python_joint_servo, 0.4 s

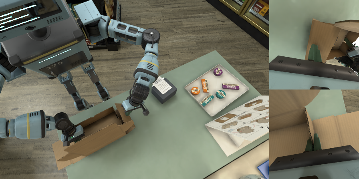R joints 123 25 -125 107 -130 58 -78, 547 -120 803, 50 0 -87, -2 -100 -1, 3. L joints 106 49 -87 95 -78 67 -139, 534 194 872, 0 -45 -89, 0 -89 45, 0. Torso joints 403. Base. Camera 833 140 1703, -44 17 -88, 48 88 -7
right.servo_j([2.148, 0.435, -2.178, 1.867, -2.261, 1.020, -1.365])
right.gripper.move(0.003)
left.servo_j([1.843, 0.859, -1.516, 1.655, -1.361, 1.167, -2.433])
left.gripper.move(0.000)
torso.move(0.403)
base.move(0.000, 0.000, 0.000)

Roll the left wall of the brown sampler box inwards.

right.servo_j([2.144, 0.435, -2.181, 1.867, -2.270, 1.017, -1.361])
right.gripper.move(0.005)
left.servo_j([1.853, 0.845, -1.519, 1.659, -1.372, 1.175, -2.410])
